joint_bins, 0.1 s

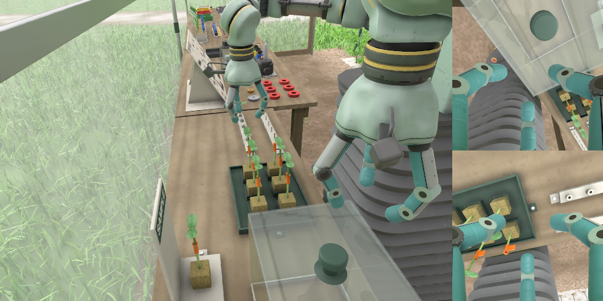R joints 96 36 -94 116 -120 106 0, 438 -140 186, 0 0 -100, -70 -71 0, 58, tips 0 -37 146, 32 18 147, -32 18 146. L joints 138 68 -121 128 -105 111 20, 346 334 289, 0 0 -100, 100 1 0, 54, tips 0 35 147, 30 -18 147, -31 -17 147. Torso joints 397. Base. Camera 520 596 539, -3 -84 -54, -99 8 -7

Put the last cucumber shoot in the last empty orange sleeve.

126 139 128 130 126 128 135 104 128 128 128 128 128 128 128 128 128 128 128 128 128 128 128 128 98 128 128 128 128 128 128 128 128 128 128 128 128 128
